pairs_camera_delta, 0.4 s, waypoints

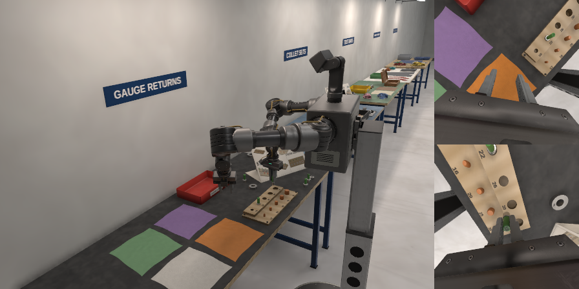R 329 202 1871, 7 94 35, -72 -19 66, 14. L 46 233 1603, 10 76 64, 99 0 -14, 42. Base. Camera 985, -5 -94 -34

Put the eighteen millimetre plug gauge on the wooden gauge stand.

R: position x=-99 y=+49 z=-108 rotation rx=-0.2 ry=-1.4 rz=+0.0 grip=-6 | L: position x=+0 y=+0 z=+0 | base forward=+0 left=+0 turn_left=+0.0
